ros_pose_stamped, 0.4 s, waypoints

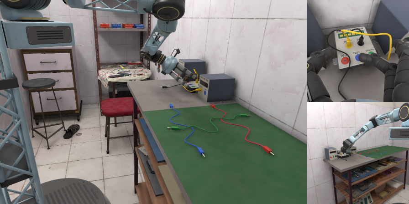R 813 -114 925, 64 -56 -52, -65 -76 2, 58, tips 0 -70 170, 30 90 178, 0 11 159, -30 113 166. Camera -100 -922 1242, 58 72 -37, 78 -62 2
pose: {position: {x: 0.8132, y: -0.1135, z: 0.9248}, orientation: {x: 0.821, y: -0.296, z: 0.454, w: 0.179}}
gripper: {position: 0.0580}
thumb: {thumb_x: 0.0000, thumb_y: -0.0701, thumb_z: 0.1701}
index: {index_x: 0.0303, index_y: 0.0904, index_z: 0.1782}
middle: {middle_x: 0.0000, middle_y: 0.0112, middle_z: 0.1592}
ring: {ring_x: -0.0303, ring_y: 0.1132, ring_z: 0.1660}

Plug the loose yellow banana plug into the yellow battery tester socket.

pose: {position: {x: 0.8144, y: -0.1091, z: 0.9265}, orientation: {x: 0.823, y: -0.295, z: 0.452, w: 0.176}}
gripper: {position: 0.0739}
thumb: {thumb_x: 0.0000, thumb_y: -0.0863, thumb_z: 0.1672}
index: {index_x: 0.0303, index_y: 0.0903, index_z: 0.1782}
middle: {middle_x: 0.0000, middle_y: 0.0113, middle_z: 0.1592}
ring: {ring_x: -0.0303, ring_y: 0.1132, ring_z: 0.1657}
